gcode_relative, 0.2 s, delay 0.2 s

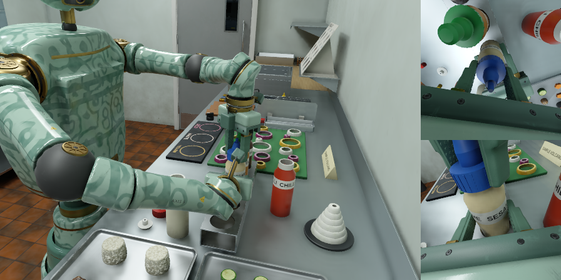R 540 -37 966, 0 95 -30, 100 0 0, 52. L 539 -39 1040, 0 -1 -100, 77 -64 0, 46. Base. Camera 648 -761 1387, -22 89 -39, 97 25 2

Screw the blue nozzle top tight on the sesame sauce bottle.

T1 G91 G1 X0.0 Y0.0 Z0.0 A0.0 B0.0 C0.0 S46.6
T2 G91 G1 X0.0 Y0.1 Z0.0 A-0.5 B-0.3 C-22.1 S40.4
